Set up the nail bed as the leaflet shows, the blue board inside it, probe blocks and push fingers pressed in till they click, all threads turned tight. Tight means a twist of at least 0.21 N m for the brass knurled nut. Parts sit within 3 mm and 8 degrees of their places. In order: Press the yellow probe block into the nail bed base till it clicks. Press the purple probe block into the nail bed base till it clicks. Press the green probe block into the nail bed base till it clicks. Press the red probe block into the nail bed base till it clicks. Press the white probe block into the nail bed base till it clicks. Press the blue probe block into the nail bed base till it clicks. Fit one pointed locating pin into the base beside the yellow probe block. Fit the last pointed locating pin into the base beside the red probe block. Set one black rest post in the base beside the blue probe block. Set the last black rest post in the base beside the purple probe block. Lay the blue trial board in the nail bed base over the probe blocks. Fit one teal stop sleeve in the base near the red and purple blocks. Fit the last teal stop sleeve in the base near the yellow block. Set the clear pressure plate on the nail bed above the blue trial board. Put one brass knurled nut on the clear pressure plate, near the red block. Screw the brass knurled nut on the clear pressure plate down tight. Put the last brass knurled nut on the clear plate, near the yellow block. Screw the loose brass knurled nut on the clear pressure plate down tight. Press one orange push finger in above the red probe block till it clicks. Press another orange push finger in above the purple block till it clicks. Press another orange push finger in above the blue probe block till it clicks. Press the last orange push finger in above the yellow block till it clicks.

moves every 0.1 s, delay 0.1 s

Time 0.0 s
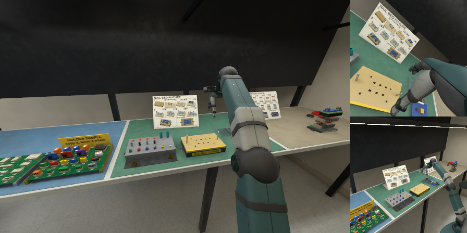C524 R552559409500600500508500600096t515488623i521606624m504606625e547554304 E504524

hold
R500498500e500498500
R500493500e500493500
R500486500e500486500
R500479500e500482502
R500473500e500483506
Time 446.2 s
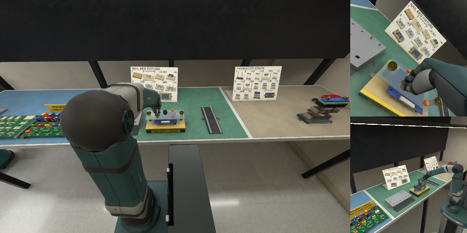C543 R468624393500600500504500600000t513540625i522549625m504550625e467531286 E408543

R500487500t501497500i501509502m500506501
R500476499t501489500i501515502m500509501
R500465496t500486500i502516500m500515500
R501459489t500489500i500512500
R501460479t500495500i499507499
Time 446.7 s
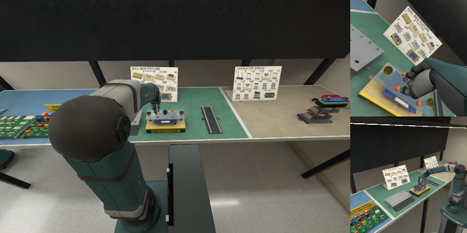C543 R468613392500600500504500600018t514529624i523562626m504562626e467530281 E408543

R501468471500501500500
R501480469t501500500
R501490472
R501497479t501501500i499499500
R501499486
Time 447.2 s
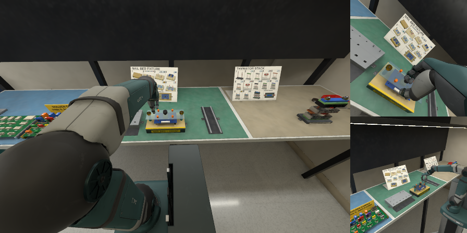C543 R469601378500600501505499600025t515526624i522567626m504566625e466530263 E408543

hold
hold
hold
hold
hold
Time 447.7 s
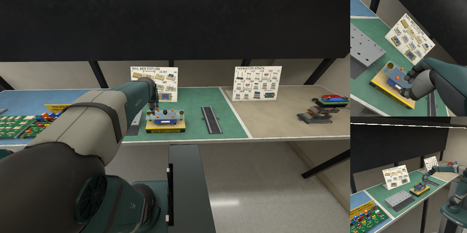C543 R469601375500600500506500600024t515527624i521566626m504566625e465531260 E408543

hold
hold
hold
hold
hold
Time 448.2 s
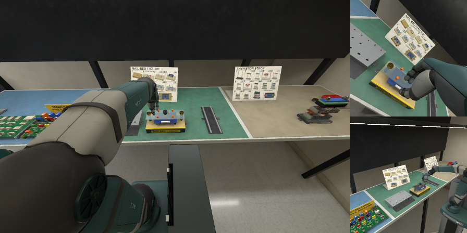C543 R469601375500600500506500600024t515527624i521566626m504566625e465531260 E408543

hold
hold
hold
hold
hold
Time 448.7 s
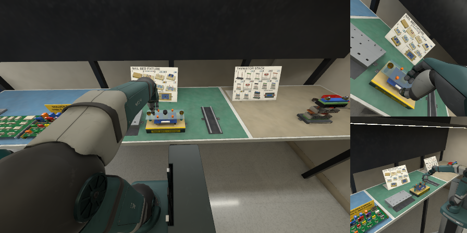C543 R469601375500600500506500600024t515527624i521566626m504566625e465531260 E408543

done
